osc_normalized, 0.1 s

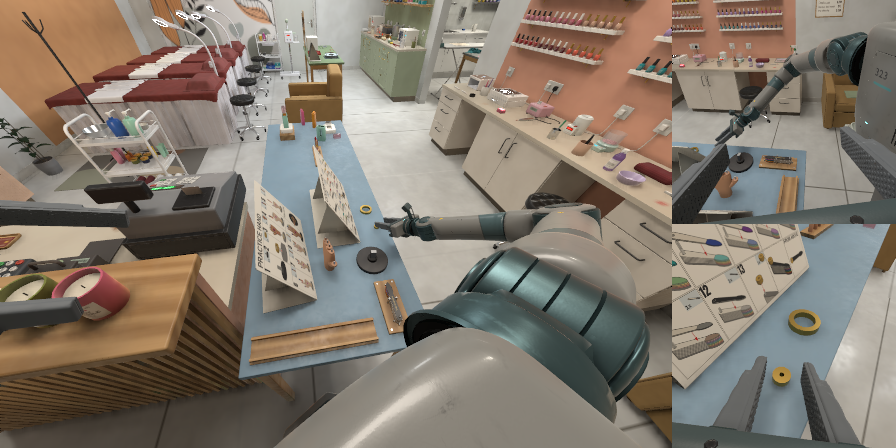R 553 -637 61, 81 -7 -58, -8 -100 0, 40. L 398 76 576, -31 -88 -35, -95 29 10, 128. Base. Camera 118 -50 779, 55 -42 -72, -60 -80 0

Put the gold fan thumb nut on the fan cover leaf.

[0.038, -0.003, -0.046, 0.000, 0.000, 0.000, 0.37, 0.000, 0.000, 0.000, 0.000, 0.000, 0.000, -1.00, 0.000, 0.000, 0.000]
